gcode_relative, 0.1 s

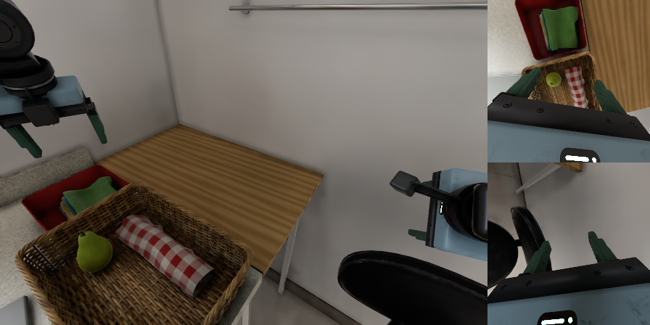R 488 -253 1096, 69 -12 -71, 70 -11 70, 70. L 471 410 1182, 21 16 -97, 62 -78 0, 98. Base. Head 10 35. Camera 167 15 1392, 81 14 -57, 17 -99 0

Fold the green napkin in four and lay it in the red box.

T2 G91 G1 X-0.3 Y-1.5 Z1.1 A0.1 B0.0 C-0.2 S98.2
